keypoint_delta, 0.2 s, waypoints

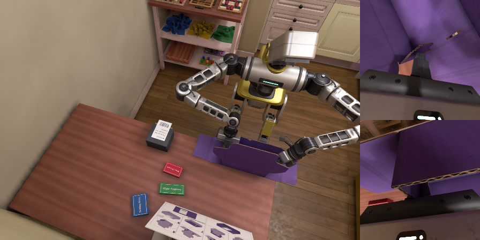R 203 1180 499, -16 86 -48, 94 0 -33, 3. L 422 1142 409, -59 79 -17, 73 61 30, 0. Base. Camera 2059, -2 86 51, 100 3 0

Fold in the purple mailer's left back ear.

R501507501502500499493500502 L442490523559516460553524468 B500500501
